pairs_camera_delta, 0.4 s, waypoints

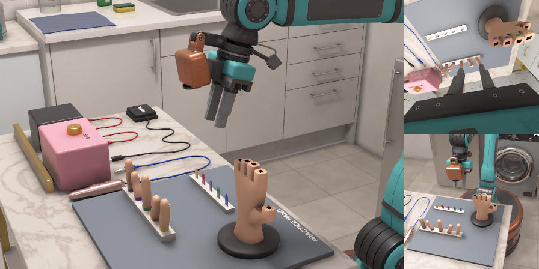R 27 -33 1151, -26 93 27, 45 36 -82, 34. Camera 674, -1 -92 -40

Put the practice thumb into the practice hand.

position x=-109 y=+117 z=+13 rotation rx=-0.8 ry=-0.6 rz=+0.8
